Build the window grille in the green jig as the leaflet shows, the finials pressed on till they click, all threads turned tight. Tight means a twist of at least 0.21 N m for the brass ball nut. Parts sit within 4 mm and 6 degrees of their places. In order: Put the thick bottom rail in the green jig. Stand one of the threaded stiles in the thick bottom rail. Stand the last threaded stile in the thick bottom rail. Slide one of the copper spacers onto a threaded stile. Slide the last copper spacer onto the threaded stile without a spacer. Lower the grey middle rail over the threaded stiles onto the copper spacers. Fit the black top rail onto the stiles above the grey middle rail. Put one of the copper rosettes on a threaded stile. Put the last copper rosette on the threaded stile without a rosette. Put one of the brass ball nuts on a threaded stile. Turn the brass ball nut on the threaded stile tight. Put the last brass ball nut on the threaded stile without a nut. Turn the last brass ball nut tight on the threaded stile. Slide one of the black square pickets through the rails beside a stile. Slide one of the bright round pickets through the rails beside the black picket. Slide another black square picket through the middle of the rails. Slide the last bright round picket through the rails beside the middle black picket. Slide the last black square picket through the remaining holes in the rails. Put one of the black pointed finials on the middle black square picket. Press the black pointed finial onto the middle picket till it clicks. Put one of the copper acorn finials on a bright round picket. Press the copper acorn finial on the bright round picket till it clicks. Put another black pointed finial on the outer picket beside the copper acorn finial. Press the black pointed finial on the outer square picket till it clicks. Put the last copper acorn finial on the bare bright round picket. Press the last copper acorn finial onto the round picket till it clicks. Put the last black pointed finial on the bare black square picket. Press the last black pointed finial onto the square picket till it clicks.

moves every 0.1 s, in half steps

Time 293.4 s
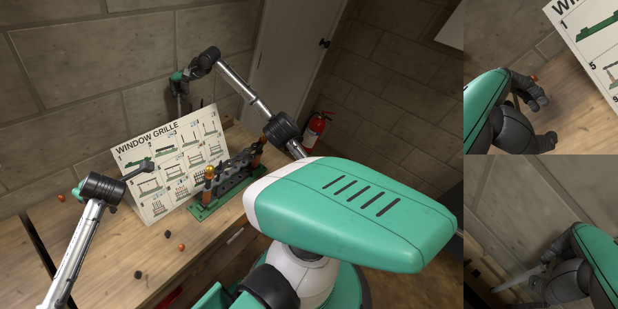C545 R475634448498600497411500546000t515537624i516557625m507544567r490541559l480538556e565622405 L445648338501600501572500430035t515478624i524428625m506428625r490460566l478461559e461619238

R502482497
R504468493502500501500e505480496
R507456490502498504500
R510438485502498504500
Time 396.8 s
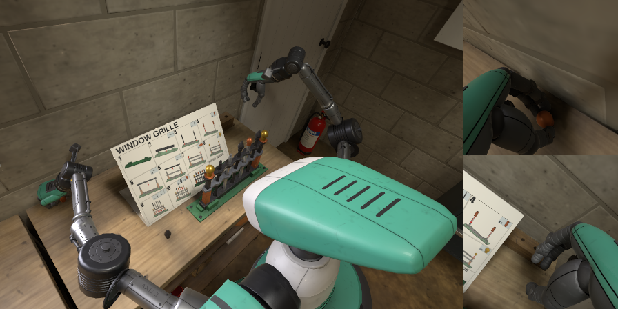C545 R540620438498600499427499568025t515527625i523567625m506567625r490540566l478539560e625624414 L385695369494598520596500528018t515471624i524438625m506438626r490460566l478461559e461635296

Lt500496500i500505500m500505500
Lt500501500m500500499
Lt500494498i499502499m500502498r500500499
Lt501488496i499504498m500505497r500500497l501500498
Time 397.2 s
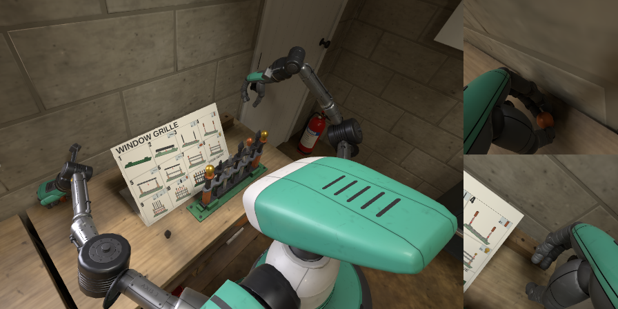C545 R540620438498600499427499568025t515527625i523567625m506567625r490540566l478539560e625624414 L385695369494598520596500528016t515471624i524440626m506439625r490460566l478461559e461635296

Lt502486496
Lt501490498m500505499r500500497l501500497
Lt501491498r500500497
Ll501500498
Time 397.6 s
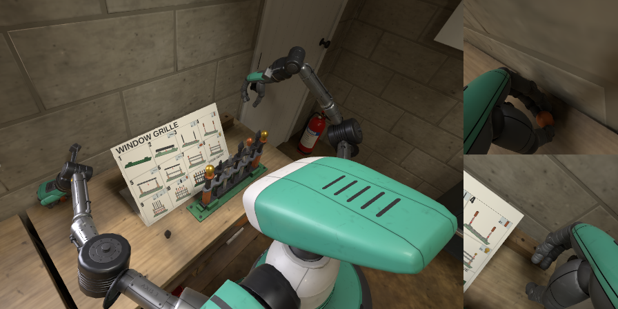C545 R540620438498600499427499568025t515527625i523567625m506567625r490540566l478539560e625624414 L385695369494598520596500528015t515469624i524439625m506439625r490460562l479461556e461635296

Lm500505498r500500497l500500498
hold
Lr500499497l500500498
Lt501490497l501501501
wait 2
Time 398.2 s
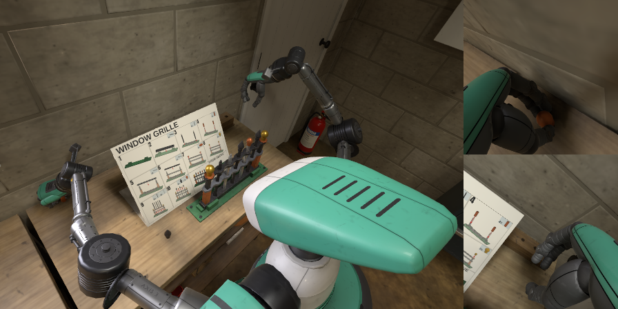C545 R540620438498600499427499568025t515527625i523567625m506567625r490540566l478539560e625624414 L385695369494598520596500528015t515469624i524440625m506439625r490459558l479462555e461635296

Ll501500502
hold
Ll501501501
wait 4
L502480501
L507458504
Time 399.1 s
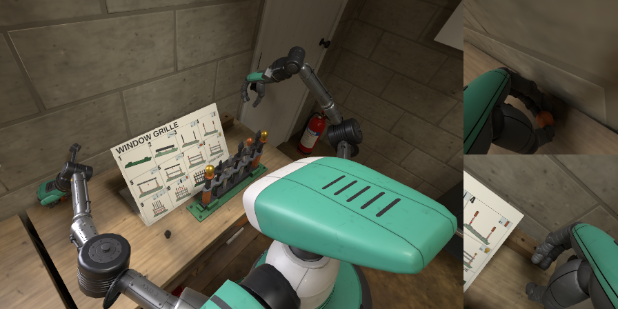C545 R540620438498600498427499568025t515527625i523567625m506567625r490540566l478539560e625624414 L386694369494598520596500528015t515469624i524439625m506439625r490459558l480463556e461635296

L521434512
L538420518500502500500
L549410523501502498500
L554408527501504498500e505450496
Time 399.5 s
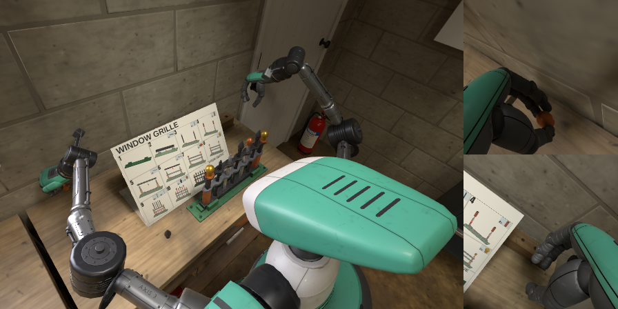C545 R540620438498600499427499568025t515527625i523567625m506567625r490540566l478539560e625624414 L392679372494598521596500527015t515469624i524439625m506439625r490459558l480463556e460627294

L558406529499506497500e511450498
L560406528499510497500e511452502
L562408529499514497500e512458501
L562408529499518497500e513458502
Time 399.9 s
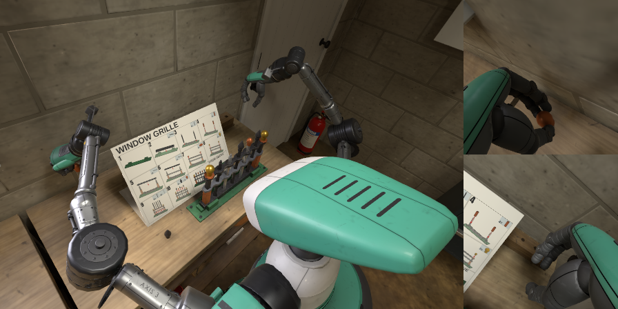C545 R540620438498600498427499568025t515527625i523567625m506567625r490540566l478539560e625624414 L405659378497598521598499521015t515469624i524439625m506439625r490459558l480463556e462617294

L565410529501520498500
L568414528501522498500
L572418529498524499500
L576422527498526499500
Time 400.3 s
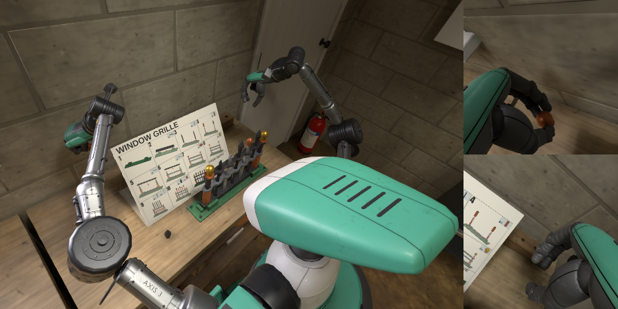C545 R540620438498600498427500568025t515527625i523567625m506567625r490540566l478539560e625624414 L419641384501598521600498505015t515469624i524439625m506439625r490459558l480463556e465610294

L582426528499528497500
L586430526501530498500e517466504
L591438525500532500500e518466502
L595446523500532500500e516472501
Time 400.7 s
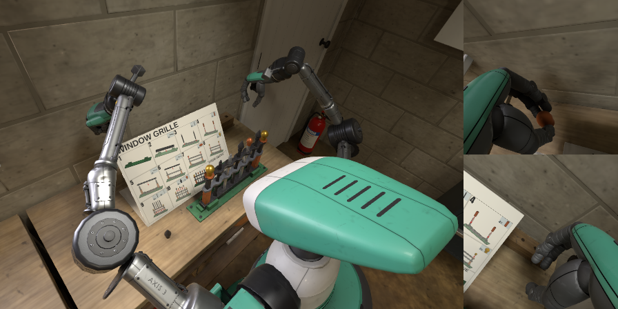C545 R540620438498600498427500568025t515527625i523567625m506567625r490540566l478539560e625624414 L437627390506598520599498484015t515469624i524439625m506439625r490459558l480463556e469603295

L602458520500532500500e512480501
L606468518500534500500e509484501
L611480514500534500500e507486497
L613490511500534500500e506490499
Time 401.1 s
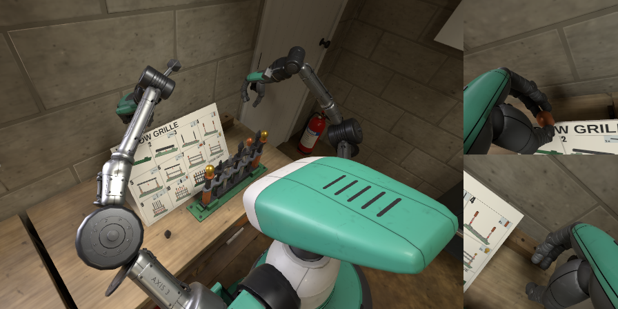C545 R540620438498600498427499568025t515527625i523567625m506567625r490540566l478539560e625624414 L459620394510598518592498461015t515469624i524439625m506439625r490459558l480463556e471599294

L613498508502532501500e504494498
L612508505502530501500e503496502
L611516502502528501500e504498505
L611520500500528500500e504500508
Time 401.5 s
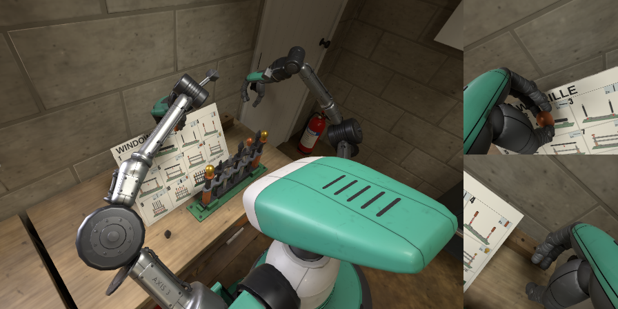C545 R540620438498600499427499568025t515527625i523567625m506567625r490540566l478539560e625624414 L483621395512598517581500442015t515469624i524439625m506439625r490459558l480463556e472598295

L610528497500528500500e505502511
L609530496502526501500e507500512
L608534493502526501500e509500516
L605534493502526501500
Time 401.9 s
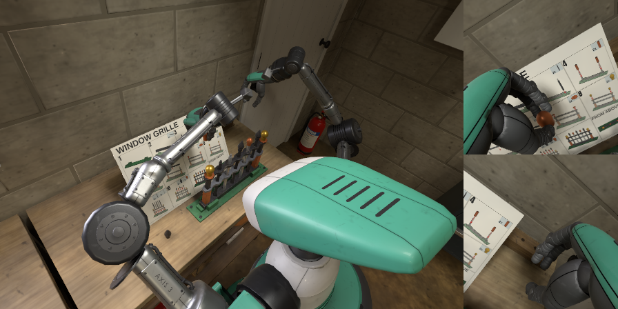C545 R540620438498600498427499568025t515527625i523567625m506567625r490540566l478539560e625624414 L506628395513598515568502427015t515469624i524439625m506439625r490459558l480463556e473598297

L598534493502524501500
L585532492500524500500
L559524494500520500500
L534514496500516500500
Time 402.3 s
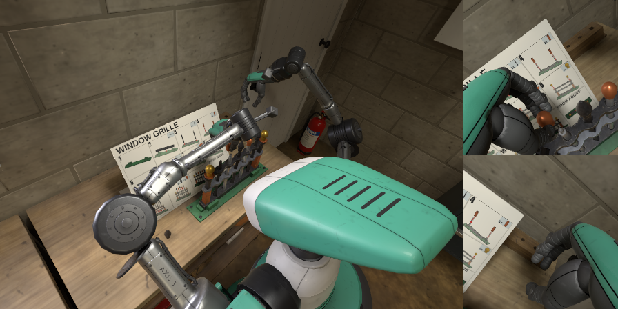C545 R540620438498600498427499568025t515527625i523567625m506567625r490540566l478539560e625624414 L523635393515598513555503417015t515469624i524439625m506439625r490459558l480463556e475599301

L514506497
hold
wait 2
L500500500
L501504498499500502500
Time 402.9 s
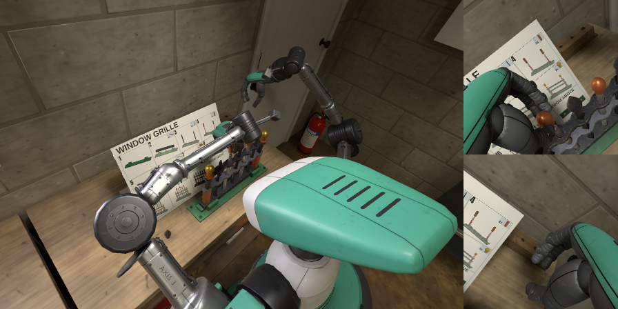C545 R540620438498600499427499568025t515527625i523567625m506567625r490540566l478539560e625624414 L525636393515598512552502415015t515469624i524439625m506439625r490459558l480463556e475600302

L502506497498500503500
L504506498498500503500
L504506498498500503500
L501504498
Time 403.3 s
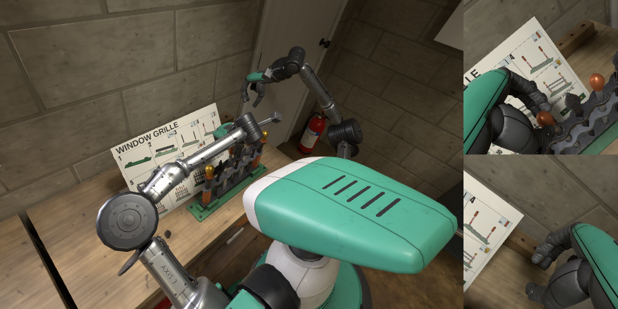C545 R540620438498600499427499568025t515527625i523567625m506567625r490540566l478539560e625624414 L526637393513599511552502415015t515469624i524439625m506439625r490459558l480463556e476600303

L501504498
L500504500
L500504500
L500504500
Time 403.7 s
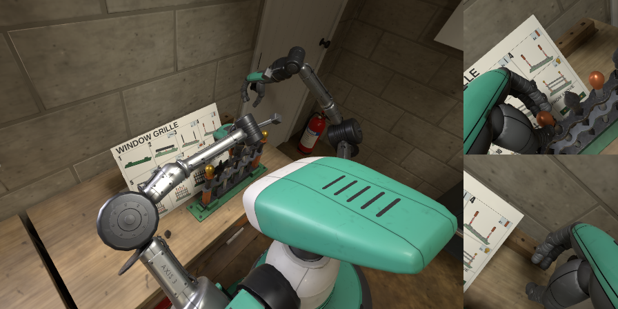C545 R540620438498600499427499568025t515527625i523567625m506567625r490540566l478539560e625624414 L526638393513599510552502415015t515469624i524439625m506439625r490459558l480463556e476600303

L501506498
L499506497
L498506499
L500506500
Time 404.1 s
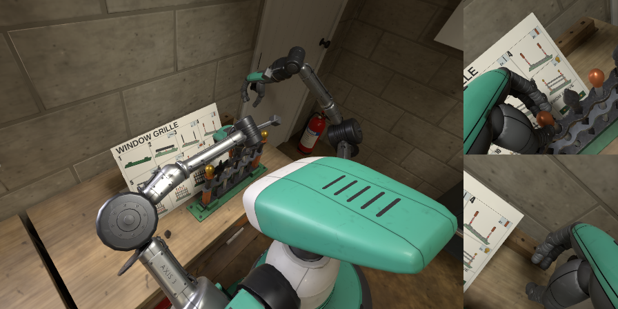C545 R540620438498600499427499568025t515527625i523567625m506567625r490540566l478539560e625624414 L525640393513599511552502415015t515469624i524439625m506439625r490459558l480463556e475601303

hold
L501502498
hold
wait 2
Lt500495499i500502499m500503499l500500501
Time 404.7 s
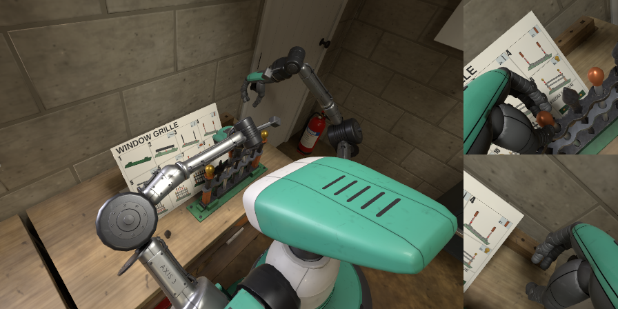C545 R540620438498600499427499568025t515527625i523567625m506567625r490540566l478539560e625624414 L525640393513599510552502415015t515469624i524439625m506439625r490459558l480463556e475601303

Lt499500500i500501500m500501500l500500501
Lt500501500i500499500m500499500l501500500
Lt500501500i500498500m500498500l500500499
Lt500502500i500497500m500497500
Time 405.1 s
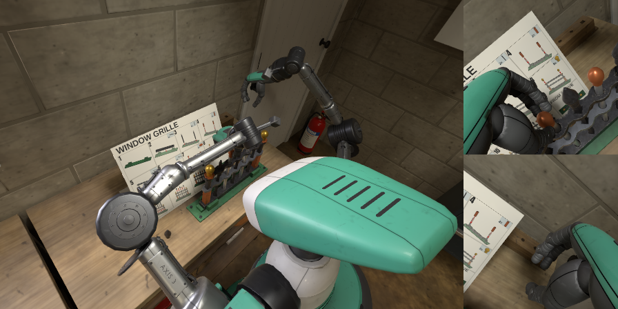C545 R540620438498600499427499568025t515527625i523567625m506567625r490540566l478539560e625624414 L525640393513599510552502415019t515471624i524438625m507438626r490459558l479463556e475601303

hold
Li500498500m500498500r500500501l501500501
Lt500499500i500498500m500498500r500501504
L502496501499500502500t500499500l500499503e507490500
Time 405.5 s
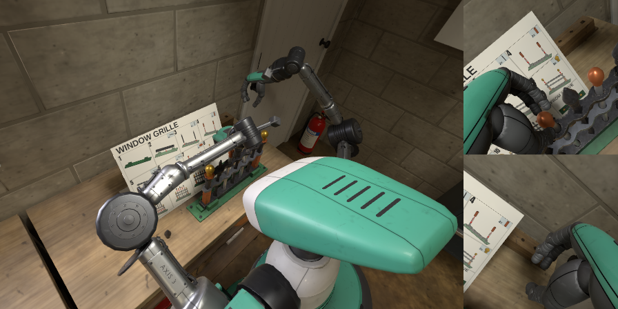C545 R540620438498600499427499568025t515527625i523567625m506567625r490540566l478539560e625624414 L525640393513599510552502415023t515472624i524435625m507434626r490460560l479463557e475601303

L502490501496500507500
L503482499492500512500r500500502
L504476501490500515500r500500502l500499501
L504476501490500515500r500500502
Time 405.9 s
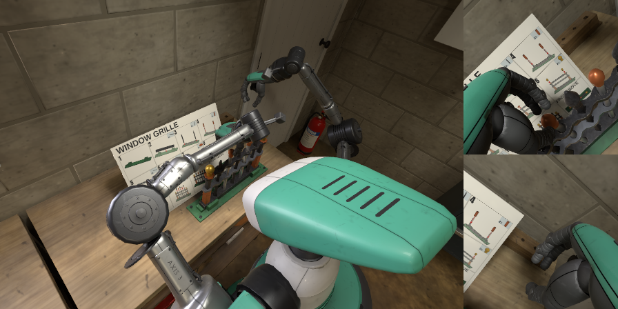C545 R540620438498600499427499568025t515527625i523567625m506567625r490540566l478539560e625624414 L526637393504600505552502415023t515472624i524434625m507434626r490460563l478461559e479597305

L502480501492500512500r500500502
L502488501494500508500r500500502
hold
hold
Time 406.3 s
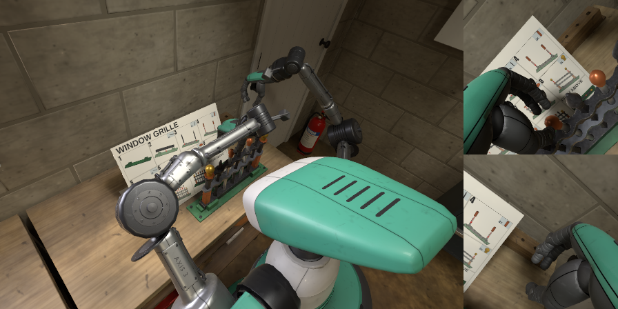C545 R540620438498600499427499568025t515527625i523567625m506567625r490540566l478539560e625624414 L526635393500600501552501415023t515472624i524434625m507434626r490460566l479461559e483595307

hold
L499498497
Lt500498500i500503500m500503499
Lt500495500i500505500m500506499
Li500505500m500506500
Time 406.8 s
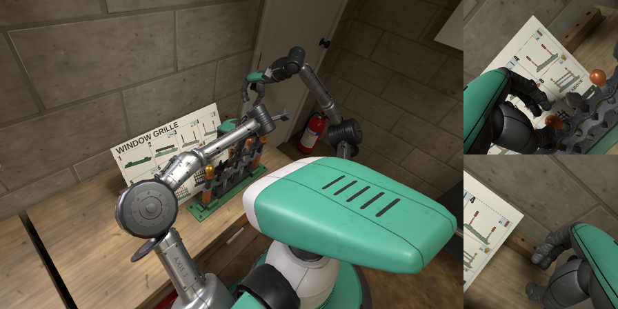C545 R540620438498600499427499568025t515527625i523567625m506567625r490540566l478539560e625624414 L526634392500600501552501415016t515469624i524438626m507438625r490460566l479461559e483595306

Lt500496500i500506500m500505500
Lt500496500i500506500m500505500
Lt500496500
Lt500498500i499501500m499500500
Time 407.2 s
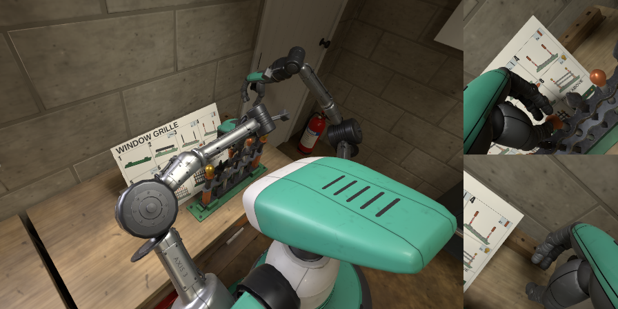C545 R540620438498600499427499568025t515527625i523567625m506567625r490540566l478539560e625624414 L526634392500600501552501415005t515464624i524444626m507443625r490460566l479461559e483595306

Lt501493498i499504499m499504499
L500500500t500499500i499500500m500501500
L500504500t500495499i500503499m500503499
L498508499498500499500t499502501i500498500m501499500
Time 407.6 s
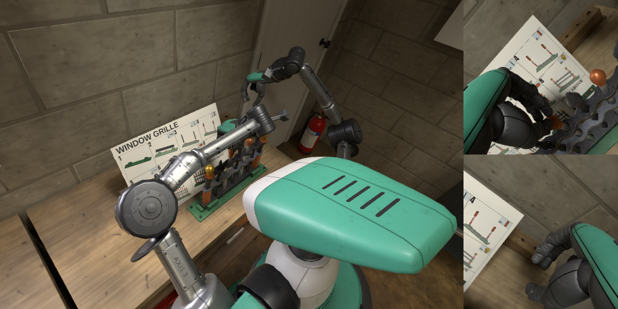C545 R540620438498600499427499568025t515527625i523567625m506567625r490540566l478539560e625624414 L526635393500600501552501415000t515460624i523446625m506445625r490460566l479461559e483595306

L498512499
L500514500t500502501m500499501
L500518500m500499501
L501522498m500498502
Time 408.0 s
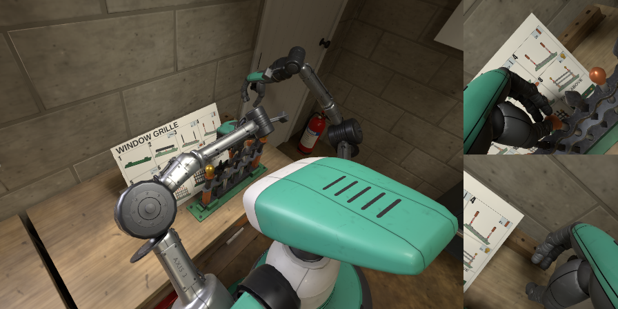C545 R540619438498600499427499568025t515527625i523567625m506567625r490540566l478539560e625624414 L525636392500600501552501415003t515463625i523444625m506446623r490460566l479461559e482596307

L501526498
L502528501m500496503
L502528501
Lm500496504
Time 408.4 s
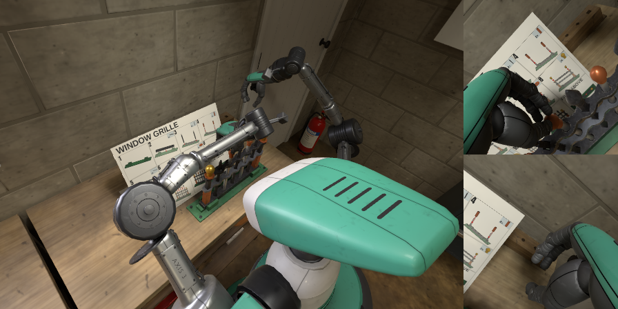C545 R540620438498600499427499568025t515527625i523567625m506567625r490540566l478539560e625624414 L525637392500600502552502415002t515462624i523444625m506446623r490460566l479461559e482596307

Lm500495504
Lm501495505
Lm501494505
hold
L503528502m501493505
L503534502
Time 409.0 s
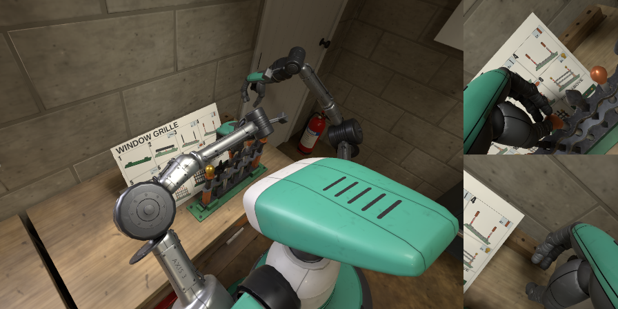C545 R540620438498600499427499568025t515527625i523567625m506567625r490540566l478539560e625624414 L525636392500600502552502415002t515462624i523444625m506446624r490460566l479461559e482596307

L503538502m501492506
L504540501
Lt501499500m501491506
L503540502m501490507
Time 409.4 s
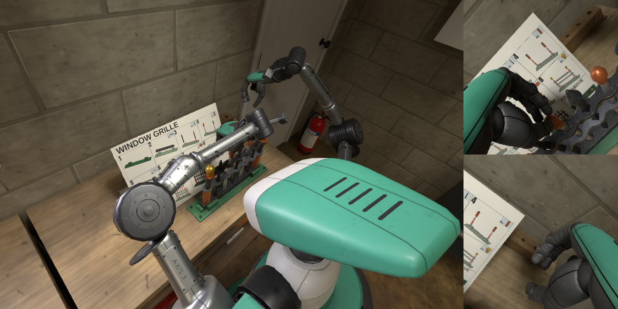C545 R540619438498600499427499568025t515527625i523567625m506567625r490540566l478539560e625624414 L525637392500600503552502415003t515463624i523444625m506446623r490460566l479461559e482596307

hold
Lm501489507
hold
Lm500488508
Lm500487508
L503538502
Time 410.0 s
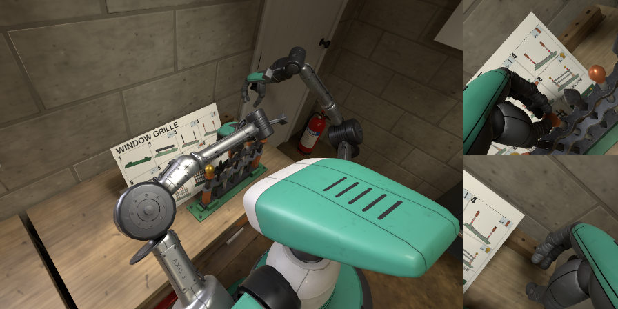C545 R540619438498600499427499568025t515527625i523567625m506567625r490540566l478539560e625624414 L526637392500600502552502415006t514459623i524441626m506436631r490460566l479461559e482596307

L501520503m500499501
L499502502i500504499m500508495e504494501
L499492502t503504501i500505499m500509494e507488497
L499484502t503504501i499505499
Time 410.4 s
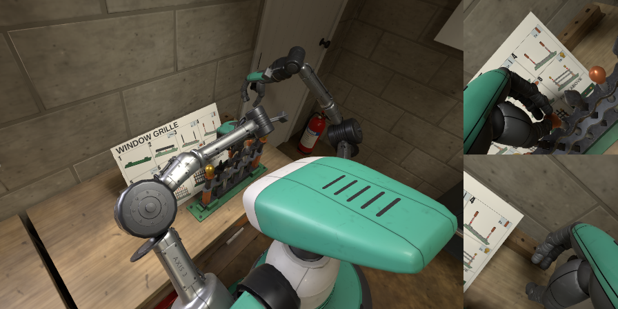C545 R540620438498600498427499568025t515527625i523567625m506567625r490540566l478539560e625624414 L525636393500600500552500415004t515462624i524444625m506442626r490460566l479461559e483595307

L502482501m500503498
L501484498t500500501i500499500
L501492498t499499500
hold
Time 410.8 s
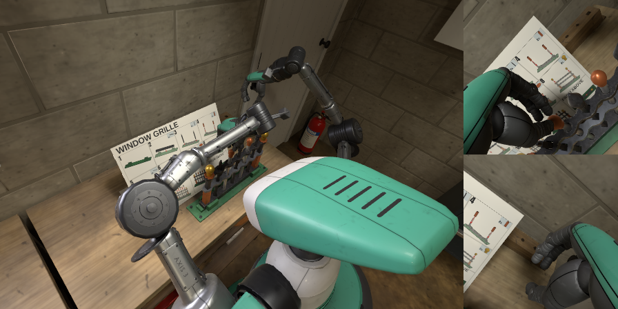C545 R540619438498600499427499568025t515527625i523567625m506567625r490540566l478539560e625624414 L526633392500600500552500415003t516462625i524444625m506444625r490460566l479461559e483594306

hold
Lt499500500
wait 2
L500506500
L502510501
L502512501
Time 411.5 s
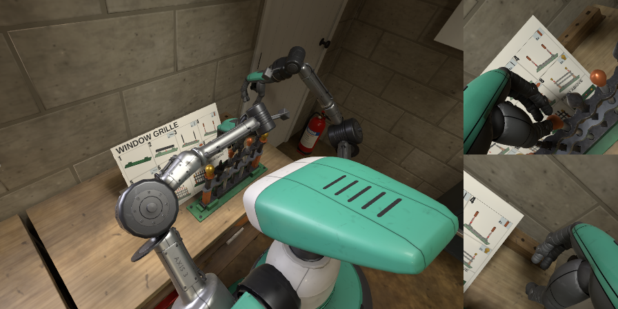C545 R540620438498600499427499568025t515527625i523567625m506567625r490540566l478539560e625624414 L526634393500600500552500415003t515462625i524444625m506444625r490460566l479461559e483595307

L500512500
L500514500
L500514500
L501518498m500499501
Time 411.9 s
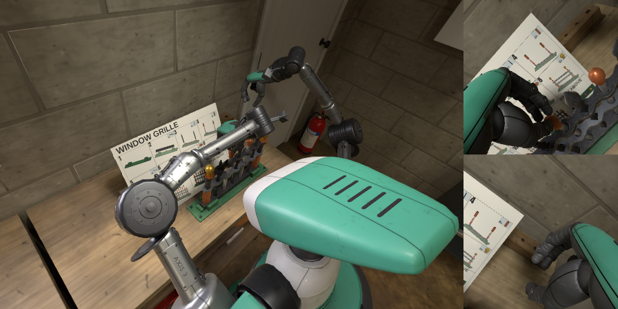C545 R540619438498600499427499568025t515527625i523567625m506567625r490540566l478539560e625624414 L526636393500600501552501415003t515463625i524444625m506445624r490460566l479461559e483595307

L501522498
L501526498
L500528500
L500530500t500498499m500497503
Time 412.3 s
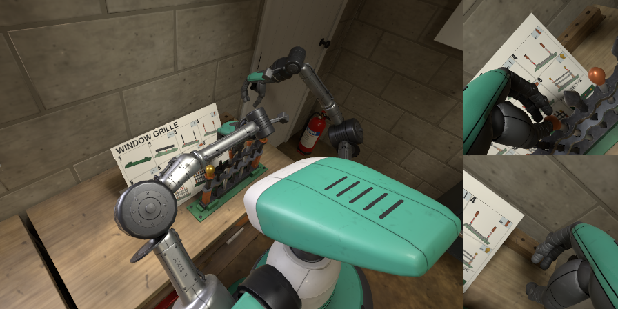C545 R540619438498600499427499568025t515527625i523567625m506567625r490540566l478539560e625624414 L526637393500600502552502415004t515464624i524444625m506446623r490460566l479461559e482596307

Lm500497504
hold
Lt501494498i499502499m500498502
Lt501491498i499503499m500499501r500500498l500499498
Lt501492498
Lr500499498
L500522500l501500499
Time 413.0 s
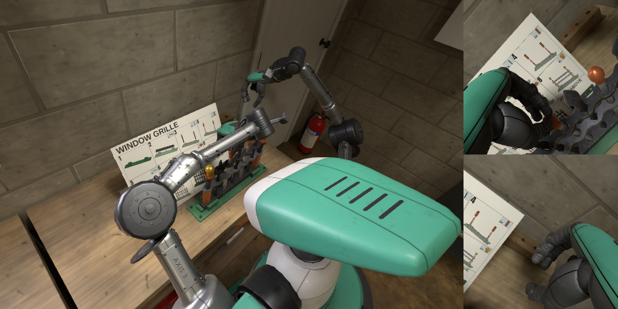C545 R540619438498600499427499568025t515527625i523567625m506567625r490540566l478539560e625624414 L526637392500600502552502415002t515462624i523446624m506444622r490460564l478460558e482596307

L497502501497502501500t501499499i501496500m500497502l501500500
L489478498t500508500i501489501m500490503r500500502l500500501
L465472484498506499500t500515501i501484501m500486502l500500502
L441476466498510499500t500515501i500487501e455504448
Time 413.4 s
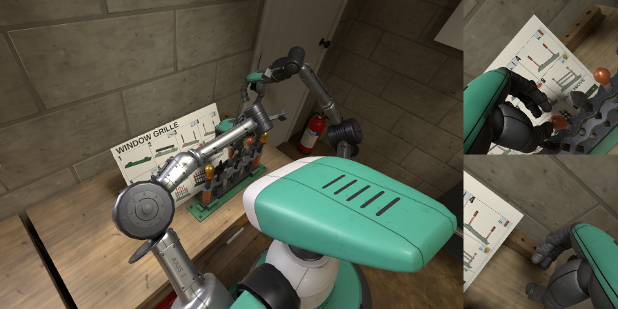C545 R540620439498600498427500568025t515527625i523567625m506567625r490540566l478539560e625624414 L523634391500600500550500414017t515468624i524436625m506435625r490459565l479460558e480596305

L419494448498514499500r500501501e438514427
L409504439498516499500l500501501e433526417
L408518436498516499500e433538410
L413532432498514499500e440548410
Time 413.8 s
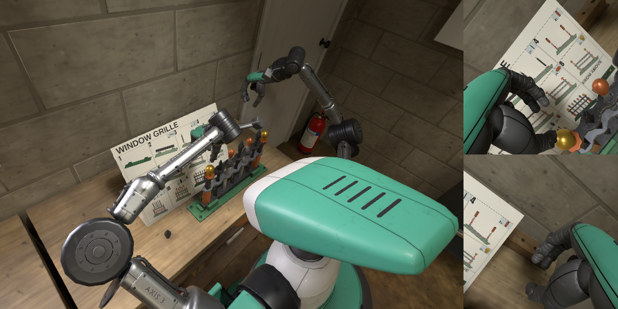C545 R540620438498600499427499568025t515527625i523567625m506567625r490540566l478539560e625624414 L505634379501600499541499409033t515477624i524429625m506430625r490460566l479461560e467601288

L421546431498514499500e450550406
L430556429497512501500e460550406
L441568429499510502500e471552411
L450578431500508500500e479554409
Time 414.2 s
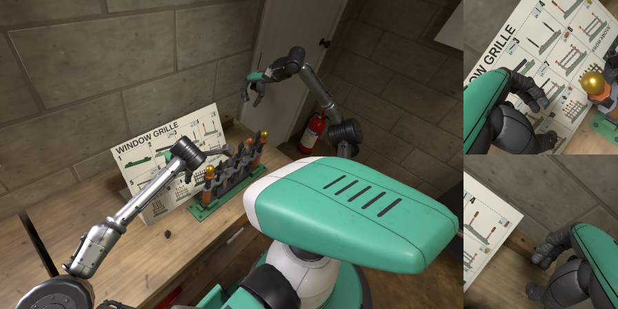C545 R540619438498600499427499568025t515527625i523567625m506567625r490540566l478539560e625624414 L490646365500600499532499405033t515477624i524429625m506430625r490460566l478461560e458611268

L458588436500506500500
L466590439500504500500
L476598443499504502500
L481600449
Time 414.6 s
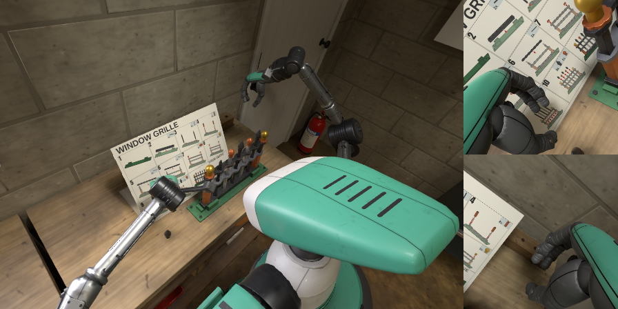C545 R540620438498600498427499568025t515527625i523567625m506567625r490540566l478539560e625624414 L483665352500600499529499404033t515477624i524429625m506430625r490460566l478461560e456623250

L490596457500502500500
L494588465
L498570474e507520471
L498548484
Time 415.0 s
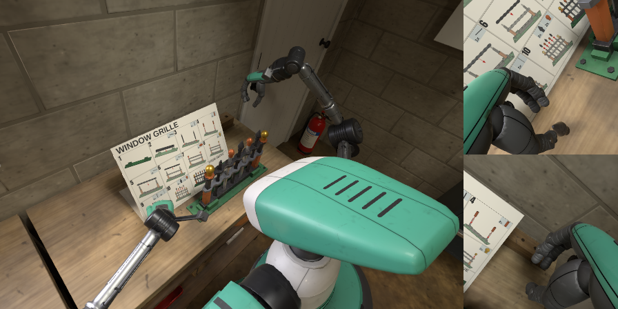C545 R540620438498600499427499568025t515527625i523567625m506567625r490540566l478539560e625624414 L482683344500600499528499404033t515477624i524429625m506430625r490460566l478461560e458631241

L500524493
hold
hold
hold
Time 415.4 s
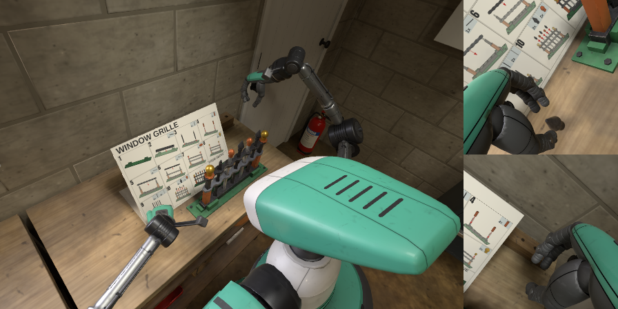C545 R540620438498600499427499568025t515527625i523567625m506567625r490540566l478539560e625624414 L482686343500600499528499404033t515477624i524429625m506430625r490460566l478461560e458632240

L498514499502502501500
L498528499504502501500
L498538499
L498540499
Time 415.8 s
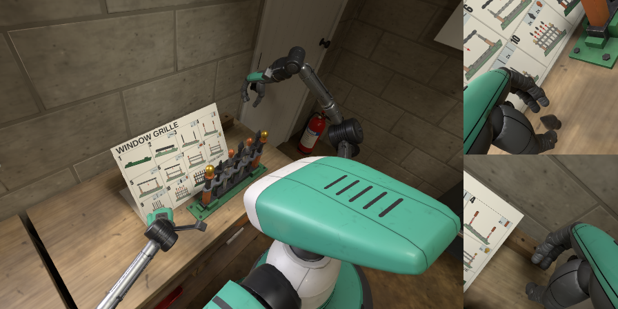C545 R540620438498600499427499568025t515527625i523567625m506567625r490540566l478539560e625624414 L481691343500600501527501404033t515477624i524429625m506430625r490460566l478461560e458634240

L500536500
L501528498
L501516498
hold
